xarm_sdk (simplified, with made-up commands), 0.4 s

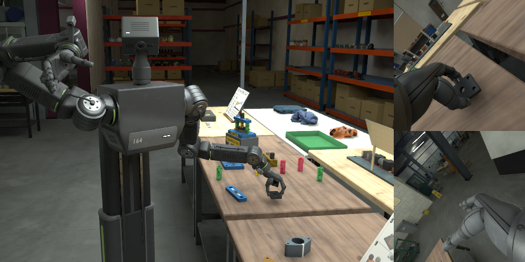R 381 -365 643, 96 14 -23, 6 -95 -30, 81, tips 13 -10 103, 18 89 104, 3 90 105, -11 90 102, -24 88 86. L 178 587 42, 0 0 -100, -52 -85 0, 41, tips 13 -12 105, 21 -66 105, 6 -66 105, -8 -34 49, -18 -33 44. Base. Camera 1265 -670 714, -78 59 -23, 60 80 0
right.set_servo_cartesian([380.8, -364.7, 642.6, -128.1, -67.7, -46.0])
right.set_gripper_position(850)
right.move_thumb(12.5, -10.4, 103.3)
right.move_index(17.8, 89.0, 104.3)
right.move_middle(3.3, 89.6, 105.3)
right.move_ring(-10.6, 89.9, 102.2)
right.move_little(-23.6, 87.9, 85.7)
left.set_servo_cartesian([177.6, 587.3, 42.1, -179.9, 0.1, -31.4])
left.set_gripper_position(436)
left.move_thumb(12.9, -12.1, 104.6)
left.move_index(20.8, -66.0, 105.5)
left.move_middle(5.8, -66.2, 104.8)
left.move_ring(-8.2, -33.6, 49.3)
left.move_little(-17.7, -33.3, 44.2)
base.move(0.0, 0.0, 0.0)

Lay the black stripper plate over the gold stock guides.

right.set_servo_cartesian([379.6, -365.2, 642.6, -128.0, -67.8, -46.1])
left.set_servo_cartesian([170.7, 594.3, 150.9, -180.2, 0.3, -42.7])
left.set_gripper_position(280)
left.move_thumb(15.8, -45.9, 94.4)
left.move_index(18.8, -48.4, 102.1)
left.move_middle(5.1, -50.4, 100.3)
left.move_ring(-8.4, -34.5, 48.0)
left.move_little(-17.8, -34.3, 43.0)
base.move(-0.2, 0.0, 0.0)
